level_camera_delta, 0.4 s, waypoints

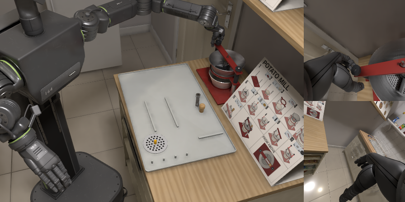R -254 693 431, 0 100 0, 84 0 -54, 81, tips 13 -10 103, 18 89 104, 3 90 105, -11 90 102, -24 88 86. L 315 825 1239, 0 100 1, -69 0 -72, 44, tips 12 -12 105, 18 -71 106, 3 -66 105, -11 -67 102, -23 -68 92. Base. Camera 1012, 0 70 71, 100 0 0

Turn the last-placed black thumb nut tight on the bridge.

R501501499500500500500 L531501495500500500498t501500500i500505499m500501500r500500500l500500500 B500500500
